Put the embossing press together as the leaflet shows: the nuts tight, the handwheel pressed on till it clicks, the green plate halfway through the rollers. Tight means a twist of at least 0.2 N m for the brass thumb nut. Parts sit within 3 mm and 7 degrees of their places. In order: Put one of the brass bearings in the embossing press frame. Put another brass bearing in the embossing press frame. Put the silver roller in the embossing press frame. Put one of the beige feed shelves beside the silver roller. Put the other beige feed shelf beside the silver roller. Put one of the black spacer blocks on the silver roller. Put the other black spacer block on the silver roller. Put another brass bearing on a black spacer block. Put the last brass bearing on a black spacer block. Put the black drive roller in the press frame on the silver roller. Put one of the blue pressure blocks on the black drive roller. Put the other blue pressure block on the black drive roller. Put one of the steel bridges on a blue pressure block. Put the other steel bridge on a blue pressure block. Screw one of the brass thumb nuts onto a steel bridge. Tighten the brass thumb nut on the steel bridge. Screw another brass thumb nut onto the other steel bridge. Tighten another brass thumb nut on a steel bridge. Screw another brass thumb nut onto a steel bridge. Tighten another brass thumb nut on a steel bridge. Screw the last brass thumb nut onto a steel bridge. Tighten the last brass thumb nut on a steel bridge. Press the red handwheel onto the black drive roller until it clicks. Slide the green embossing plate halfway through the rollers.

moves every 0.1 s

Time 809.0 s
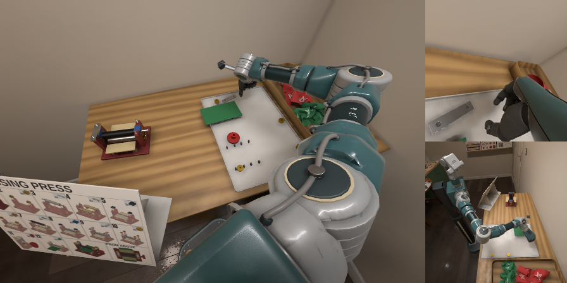C559 R538632400502600501536498593018t515524625i515570625m506544574r490540566l479539560e584563317 E464558

R481501498500464500500t500503499i500497499m500500501r500501500l500499500
R481504498500464500500t501511497i501490498m500500499r500500499l500500499
R482504498500464501500t500495502i499504502m500500501r500500501l500500501
R482505498500465501500t500504500i500497500m500500499r500500499l501500500
R482505498500467501500t499493502i499506502m500500501r500500501
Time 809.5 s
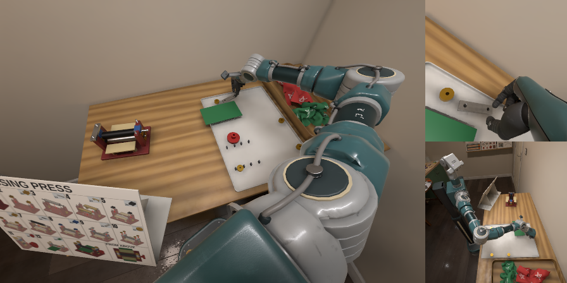C559 R528634399501600501473499596009t515530624i516564625m506543573r490540565l479539559e586562315 E464558

R482504498500472500500e493501506
R484503498500478500500i499504501
R490501498501487500500t500498500
hold
R500499498
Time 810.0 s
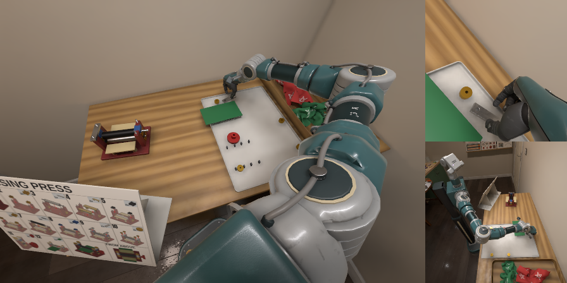C559 R522636399501600501444499583015t515526625i515567626m506544574r490540566l479539559e584562317 E464558

hold
hold
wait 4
R500506497499500500500t500499500i500501500
R500511497
R499513498
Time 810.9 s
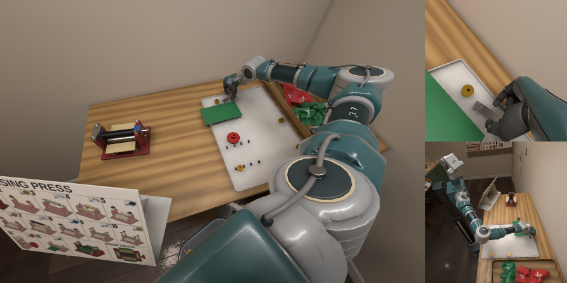C559 R522639399501600500444500583015t515525624i515568626m506544574r490540566l479539559e584563317 E464558

R499510499
R499507498
R500504498
hold
hold
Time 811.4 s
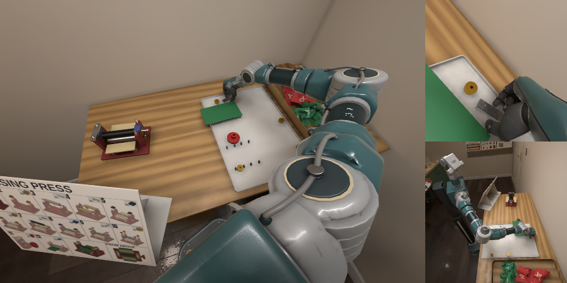C559 R522642399501600500444500583016t515525624i515568626m506544574r490540566l479539559e583564318 E464558

Rt501503500i500496500
Rt500506500i500494500
Ri500493500
Rt500505500i501493500
Rt500504500
Rt501502499i501495498
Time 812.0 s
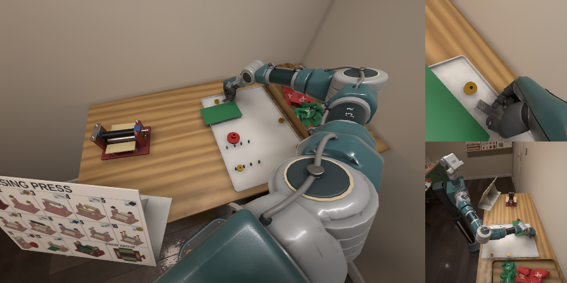C559 R522642399501600500444500583007t515530625i516562626m506544574r490540566l479539559e583564318 E464558

Rt501506498i501491497m500500499r500500499
Rt501511497i502488496m500500497r500500497l500500497
Rt501512496i502488496
Rm500500497r500500497l501500497
Rt501512497m500500497r500500497l501501497
Rm500500497
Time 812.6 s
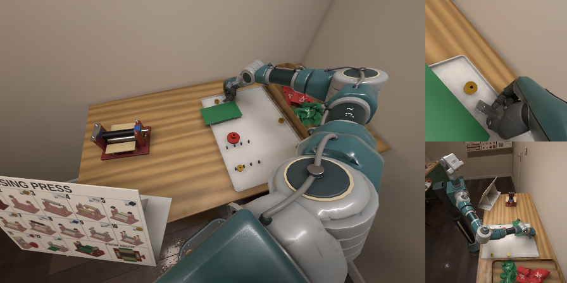C559 R522642399501600500444500583006t515531624i516561626m506544570r490540562l479539555e583564318 E464558

Rm500500497r500500497l500500498
R500500498500499500500m500500497r500500497l500500498
R504500499500497500500
R508500499500495500500t501511497m500500497r500501498l500501498
R513500500500493500500
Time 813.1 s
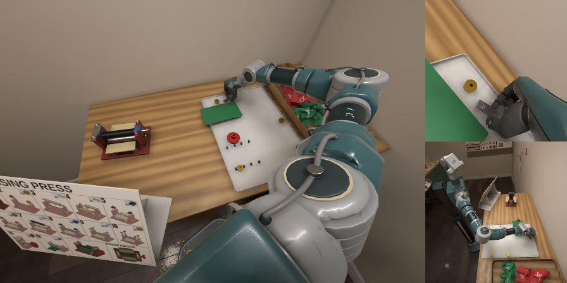C559 R524642399501600500441500581006t515531624i516561626m507544566r491540558l479540552e583564317 E464558

R516500500500492500500m500500497l500501499
R516500499500490500500m500501498r499501499l500501499
R514500496500488500500
R512500495500486500500
R511500494500486500500r500502499l500501500
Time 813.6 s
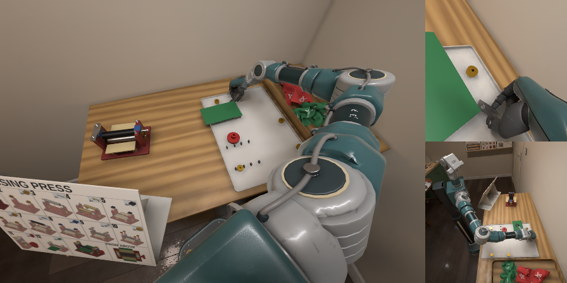C559 R531642399501600500427501568007t515531624i516561626m507545563r490541557l478541551e585564316 E464558

R510500495501487501500
R509500495500489500500
R506500497500494500500
hold
hold
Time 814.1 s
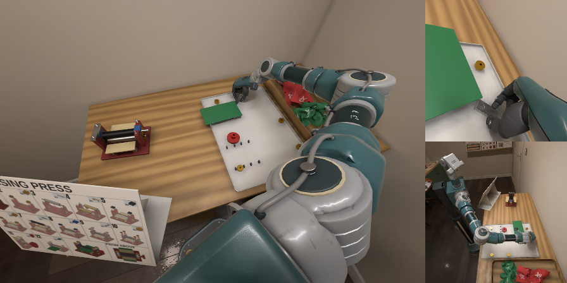C559 R535642397500600500417500556007t515531624i516561626m507545563r490543556l478542551e586565315 E464558

Rt501508498i501491498
Rt500503499i500497499
Rt500499500i500501500
Rt500499500i500501500
Rt500498500i500502500
Rt500497500i500502500
Rt500494500i500507500m500500502r500499501l500499501
Rt500490500i500511499m500501504r500500503l500500503
R499499498t500490500i499511499m500500506r500499504l500499504
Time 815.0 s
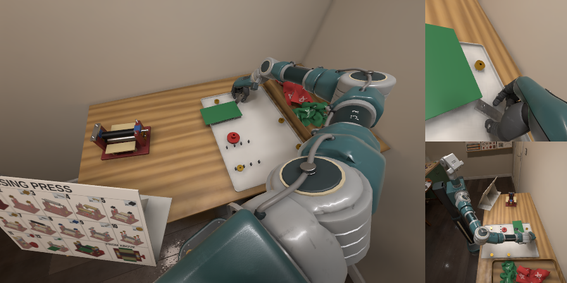C559 R535642397500600500417500556019t515524624i516571625m507545566r490543558l478542553e586565315 E464558

Rt500492500i499506500m500500506r500497504l501498506
Rt499494500i499500500m500499505r500498505
Ri500497500m500499504r500500504l500500502
R500498499t499499500i500497500m500499503r500501503l500500502
R500494499r500500502
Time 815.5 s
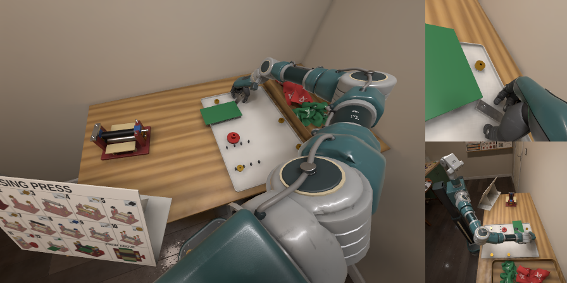C559 R535642397500600500417500556026t515517624i515572625m507544573r490541564l478540558e586564315 E464558

R500489499t500503500
R499482498t501505500m500500501r500499501
R499479498r500500501l501499501
R499485498r500500501
hold
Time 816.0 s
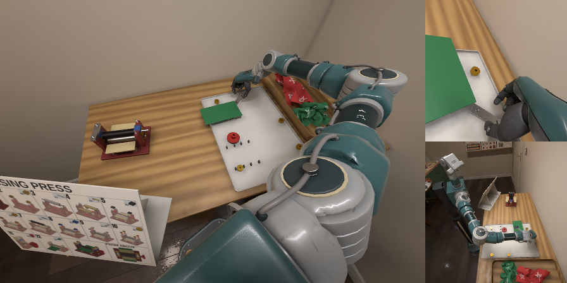C559 R534635397500600500418500557021t515522624i515571625m507544574r490540566l479539560e587562314 E464558

hold
R500499499
hold
Rt500497501i500505501
Rt499486502i499516502
Rt500475501i500527500
Rt500472498i500527497
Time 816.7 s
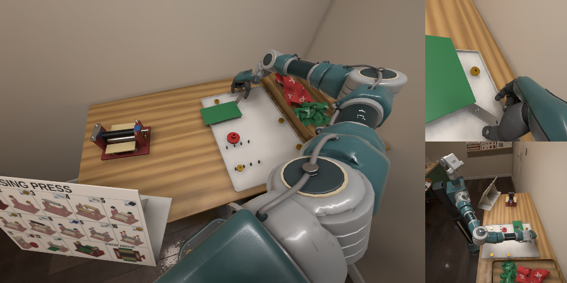C559 R535635397500600500418500557042t515508626i514588627m507544574r490540566l479539560e587562314 E464558

Rt501479497i501518497
hold
Rt500496499
hold
Rt500502501i500497501
